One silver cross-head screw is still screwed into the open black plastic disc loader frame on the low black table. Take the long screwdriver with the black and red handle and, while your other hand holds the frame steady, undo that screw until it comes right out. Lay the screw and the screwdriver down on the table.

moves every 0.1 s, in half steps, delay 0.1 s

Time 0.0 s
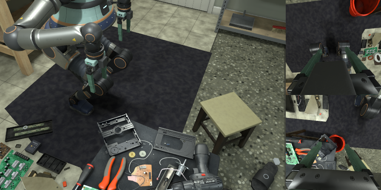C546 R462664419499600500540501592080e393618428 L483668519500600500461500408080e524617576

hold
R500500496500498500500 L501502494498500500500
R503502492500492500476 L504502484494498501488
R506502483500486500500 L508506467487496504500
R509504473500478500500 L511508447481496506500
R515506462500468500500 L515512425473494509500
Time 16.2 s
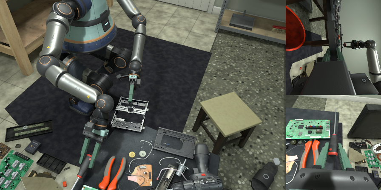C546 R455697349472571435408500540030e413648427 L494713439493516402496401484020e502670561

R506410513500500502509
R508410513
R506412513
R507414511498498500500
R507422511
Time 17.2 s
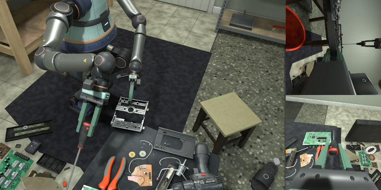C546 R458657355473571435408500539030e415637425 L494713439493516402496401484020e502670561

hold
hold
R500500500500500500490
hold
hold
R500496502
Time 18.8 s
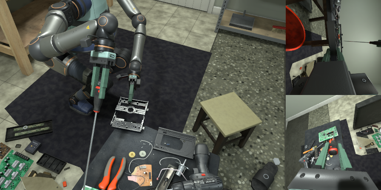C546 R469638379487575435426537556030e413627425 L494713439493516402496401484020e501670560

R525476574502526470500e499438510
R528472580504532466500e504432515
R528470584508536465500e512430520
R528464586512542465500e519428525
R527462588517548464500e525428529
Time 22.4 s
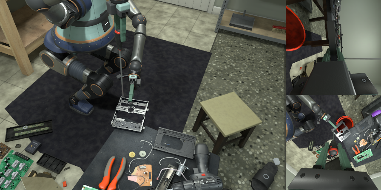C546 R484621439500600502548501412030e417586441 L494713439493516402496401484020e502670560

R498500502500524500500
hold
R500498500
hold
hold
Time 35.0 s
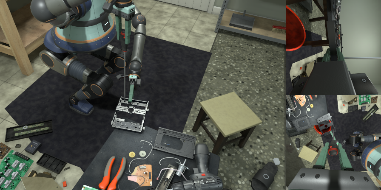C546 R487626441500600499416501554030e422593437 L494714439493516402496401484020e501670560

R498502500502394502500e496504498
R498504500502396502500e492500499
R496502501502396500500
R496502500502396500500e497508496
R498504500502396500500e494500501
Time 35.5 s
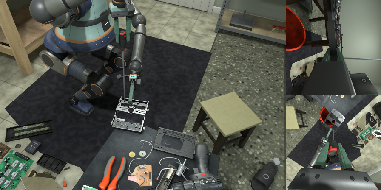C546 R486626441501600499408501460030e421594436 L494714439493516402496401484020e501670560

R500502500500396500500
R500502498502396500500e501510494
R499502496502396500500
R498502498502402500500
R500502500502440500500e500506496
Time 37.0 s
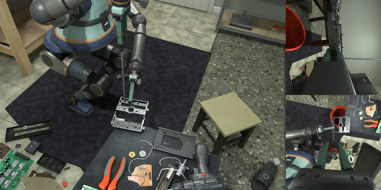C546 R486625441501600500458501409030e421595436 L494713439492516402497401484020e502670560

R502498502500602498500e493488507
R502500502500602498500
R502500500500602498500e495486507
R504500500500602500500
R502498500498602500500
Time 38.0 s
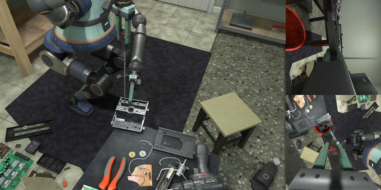C546 R487625441500600499431501572030e419588440 L494713439493516402497401484020e501670560

R500500498498602500500
R500500498498602500500e504502499
R500498498498602500500
R499500496498602500500
R499498496498602500500e502502498
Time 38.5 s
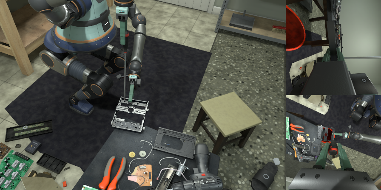C546 R487625441499600499520501598030e420587441 L494713439493516402497401484020e501670560

R499500496498602502500
R498500498498604502500
R496500500498604502500e498502500
R496500500498602500500
R498500500500602500500e497506496
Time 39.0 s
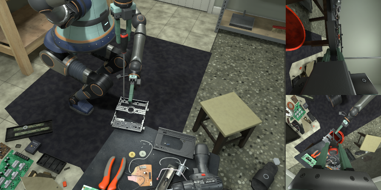C546 R487625440498600500592501539030e420587441 L494713439493516402497401484020e501670560

R498498502500604498500
R498500500500604498500e495506495
R498498502500602498500
R498500500500604500500e496504498
R498498502500602500500
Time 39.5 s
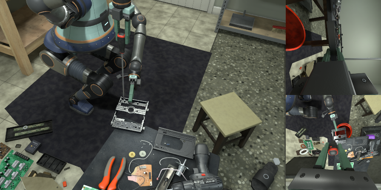C546 R486625440500600501584501446030e419588440 L494713439492516402497401484020e501670560

R498500502500602500500
R500498504500596500500
R500498502500560500500
hold
hold
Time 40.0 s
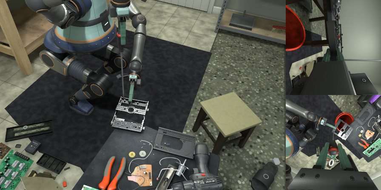C546 R486625441501600502525501403030e418587441 L494713439492516402497401484020e501670560

hold
R500494500
R500492500500502500500
R502494498
R505498495
R505500495
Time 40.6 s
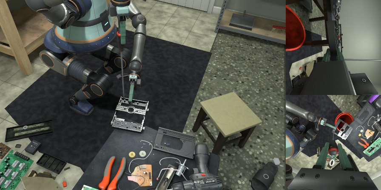C546 R486624440501600502524501403030e418586441 L494713439492516402497401484020e501670560

hold
hold
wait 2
R500502500
R500504500
R500504500
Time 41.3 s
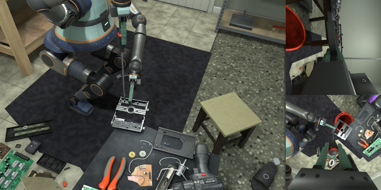C546 R487625440501600501524501403030e418586441 L494713439492516402497401484020e501670560

R500504500
R500504500
hold
hold
R500502504498500500500
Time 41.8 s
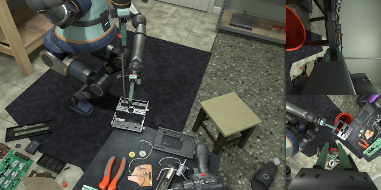C546 R487625440501600502524501403030e418587441 L494714439492516402497401484020e501670560

R497504506498496500500
R498504504498476500500
R500504500500452500500e500504498
R502502498500424500500
R502502498500402500500
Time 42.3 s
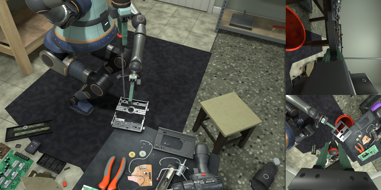C546 R487626440501600501547500412030e418587440 L494714439493516402496401484020e501670560

R502502498500394500500
R502502498500390500500e507512491
R502502500500392500500
R502502500500390500500
R504504499502390500500e509512495
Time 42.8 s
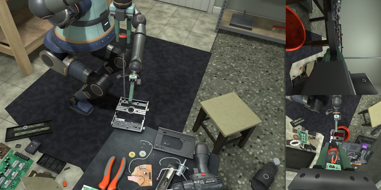C546 R487625440500600501600500492030e420591438 L494714439493516402496401484020e501670560

R502502498502390500500
R502502502500392500500
R502502502500390500500e505510495
R502502502502390500500e500498502
R502502502502390500500
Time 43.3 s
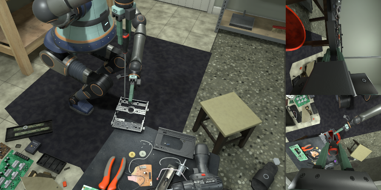C546 R488626440499600501559500580030e423594437 L494714439493516402496401484020e501670560

R501502504502390500500e500502498
R500502504502390500500e496494501
R500502504502390500500
R500502504502392500500e498502500
R498502502502392500500e494498501
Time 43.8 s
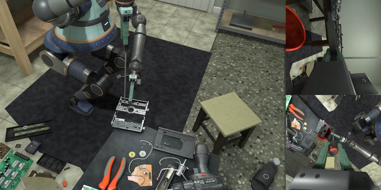C546 R488626441499600499462500592030e423593437 L494714439493516402496401484020e501670560

R498502504500392500500
R498502502502394500500e496502498
R498502500502392502500e494498501
R498502502500390502500
R496502501500392500500e492502497
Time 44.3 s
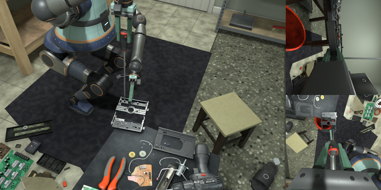C546 R487625442500600499401500515030e422593437 L494714439493516402496401484020e501670560

R496502500502394500500e490498499
R496502498500392500500
R498502498500392502500e496504498
R498502498500392500500e496500500
R498502498500392500500
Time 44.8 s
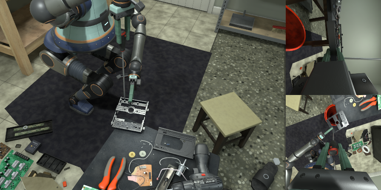C546 R487625441501600499435500424030e421594436 L494714439493516402496401484020e501670560

R499502496500398500500e501512494
R500502498500438500500
R500502500500478500500
hold
hold
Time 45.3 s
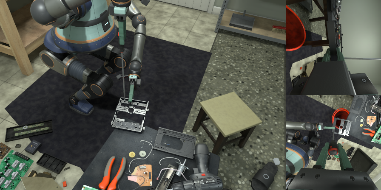C546 R486625441501600500489500401030e421595436 L494714439493516402496401484020e501670560

R500500498
R500498498500506500500
R500498500500524500500
R500498502500548500500
R500500502500576500500e495488505
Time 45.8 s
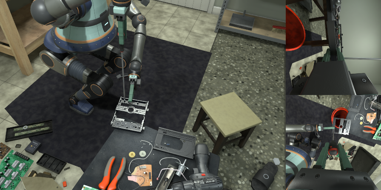C546 R486625441501600500477500403030e421595436 L494713439492516402497401484020e502670560

R502500502500598500500
R502500502500606500500
R502500502500608500500e497484510
R502500502500608500500
R502500500498608500500e499484512
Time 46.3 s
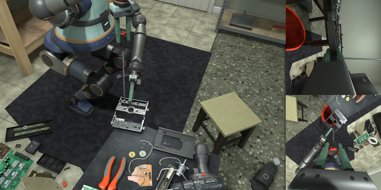C546 R487625441500600499408500461030e421592437 L494713439492516402497401484020e501669560

R502500500500608500500
R502498500500608500500e499484512
R502500500500608500500
R502500498500608500500e499484512
R502500498500608500500e503492506
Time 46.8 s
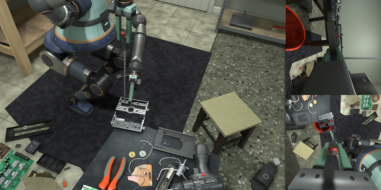C546 R488625441500600499413500549030e420588440 L494713439492516402497401484020e502670560

R500498498500608500500
R500500498500608500500e502502498
R500500498500606500500
R500500498500608500500
R498500498500608500500e500504498
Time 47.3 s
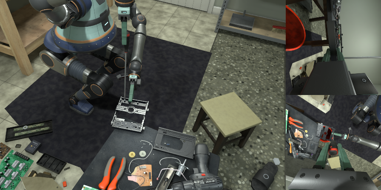C546 R488625441499600500507500600030e420587441 L494713439492516402497401484020e502670560

R498500500500606500500
R498500498502606500500e499506496
R498498500502608500500
R498500500502608500500e497504496
R498500500500608500500
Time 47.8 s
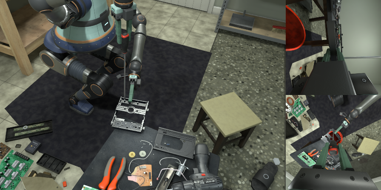C546 R488625440499600501589500546030e420587441 L494713439492516402497401484020e502670560

R498500500500606500500e495506495
R496500501500608500500
R496500501500608500500e495506495
R498498502500608500500
R498500500500610500500
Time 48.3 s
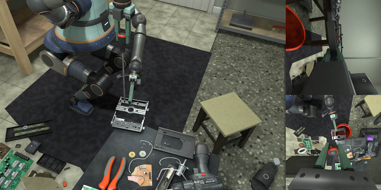C546 R487625440501600501586500449030e419588440 L494713439492516402497401484020e501670560

R498500502500610500500
R498500504500600500500
R500500502500562500500e497486512
hold
R500500500500504500500
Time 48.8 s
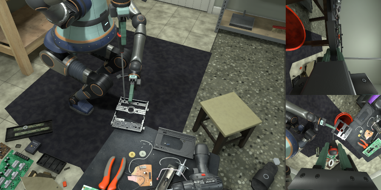C546 R487625441501600500524500403030e417585442 L494713439492516402497401484020e502670560

hold
hold
R500502500
R500504500500496500500
R500504500500478500500
R500504500500456502500
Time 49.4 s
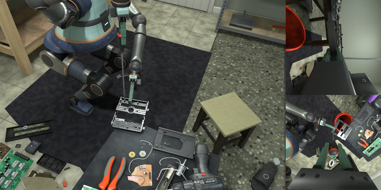C546 R487625441502600500524500403030e417585442 L494714439493516402497401484020e502670560

R500504498500428502500
R500502498500406500500
R502502498502398500500e507512491
R502502498502398500500
R502504500500396500500
